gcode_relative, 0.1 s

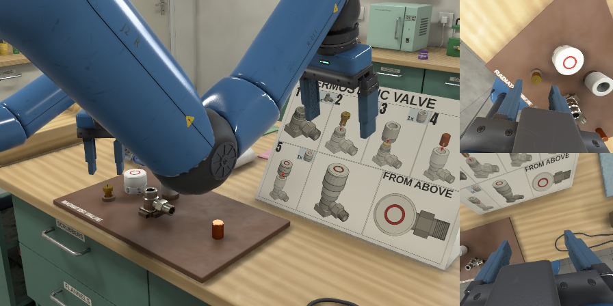R 635 -154 270, 27 3 -96, 1 -100 -3, 94. L 475 304 90, 0 0 -100, 74 -67 0, 48. Camera -15 -596 503, 64 68 -36, 73 -68 1

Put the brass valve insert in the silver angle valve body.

T1 G91 G1 X-0.3 Y-8.9 Z-0.1 A-0.4 B-0.2 C-0.1 S94.0
T2 G91 G1 X0.1 Y-0.2 Z0.0
